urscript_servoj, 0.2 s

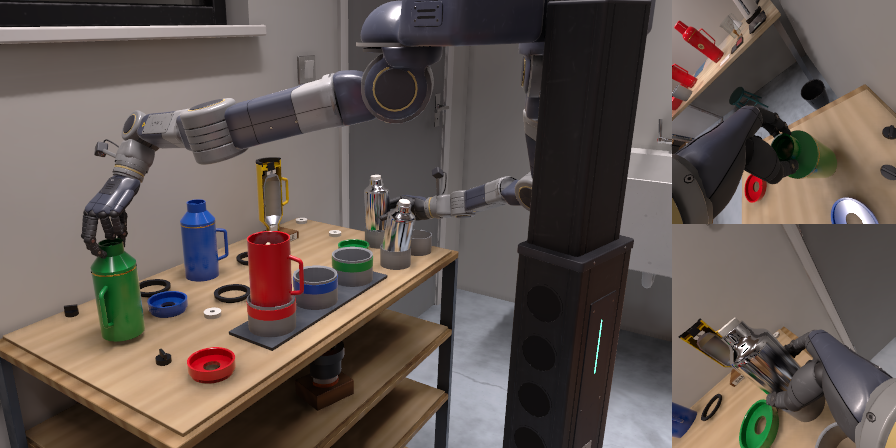R joints 53 29 -52 44 126 -36 -35, 624 -274 102, 48 83 -29, 86 -50 0, 66, tips 15 6 125, 23 89 128, 5 85 125, -10 40 59, -21 40 53. L joints 40 77 -85 36 45 -94 110, 569 516 209, 1 -3 -100, 37 -93 3, 37, tips 16 -20 124, 25 -72 125, 5 -74 125, -10 -41 59, -21 -41 53. Torso joints 668. Base. Camera -578 881 615, 73 -60 -31, -64 -77 -1
servoj([0.9224, 0.5013, -0.9117, 0.7763, 2.2039, -0.6359, -0.6021]) # right
rq_move(80) # right
set_thumb([0.015, 0.006, 0.125]) # right
set_index([0.023, 0.089, 0.128]) # right
set_middle([0.005, 0.085, 0.125]) # right
set_ring([-0.010, 0.040, 0.059]) # right
set_little([-0.021, 0.040, 0.053]) # right
servoj([0.6936, 1.3392, -1.4829, 0.6317, 0.7792, -1.6395, 1.9139]) # left
rq_move(156) # left
set_thumb([0.016, -0.020, 0.124]) # left
set_index([0.025, -0.072, 0.125]) # left
set_middle([0.005, -0.074, 0.125]) # left
set_ring([-0.010, -0.041, 0.059]) # left
set_little([-0.021, -0.041, 0.053]) # left
set_torso([0.668])
set_base([0.000, 0.000, 0.0000])

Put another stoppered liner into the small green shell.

servoj([1.0773, 0.5066, -1.0690, 0.9962, 2.0504, -0.5548, -0.3852]) # right
rq_move(118) # right
set_thumb([0.019, 0.057, 0.111]) # right
set_index([0.022, 0.074, 0.128]) # right
set_middle([0.005, 0.059, 0.118]) # right
set_ring([-0.010, 0.041, 0.057]) # right
set_little([-0.021, 0.041, 0.052]) # right
servoj([0.7826, 1.3563, -1.4284, 0.7804, 0.8292, -1.6806, 1.9032]) # left
rq_move(195) # left
set_thumb([0.020, -0.067, 0.103]) # left
set_index([0.021, -0.047, 0.117]) # left
set_middle([0.005, -0.048, 0.115]) # left
set_ring([-0.010, -0.041, 0.058]) # left
set_little([-0.021, -0.041, 0.052]) # left
set_base([0.000, 0.000, -0.0003])
